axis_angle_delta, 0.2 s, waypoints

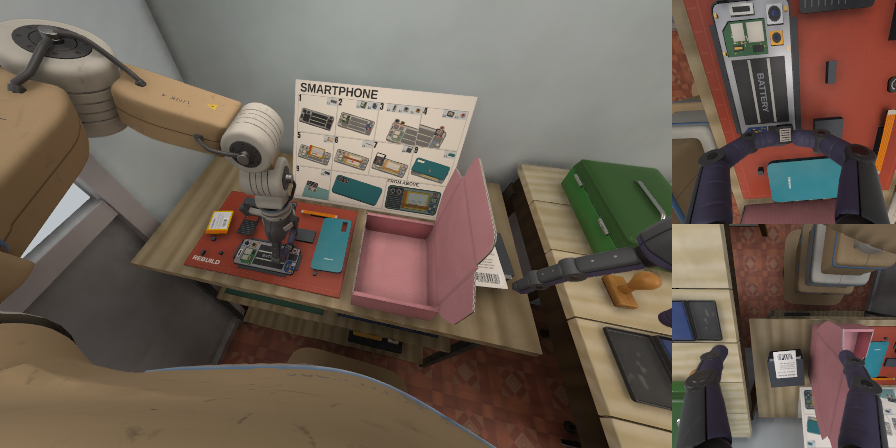R 254 -240 276, 0 0 -100, 0 100 0, 126, tips 0 -74 146, 0 74 147. L 357 204 34, 1 0 -100, 100 -1 1, 12, tips 0 16 130, 0 -13 131. Base. Camera 94 18 542, 57 15 -80, 25 -97 0

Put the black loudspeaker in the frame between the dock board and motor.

right rotation: 0.68 -0.73 0.07 0.1
left position: -1.2 -1.1 0.0; rotation: 0.02 0.03 1.00 2.0; gripper: 0.0; thumb: 0.0 -0.6 -0.3; index: 0.0 0.7 -0.3
base: 0.0 0.0 0.0
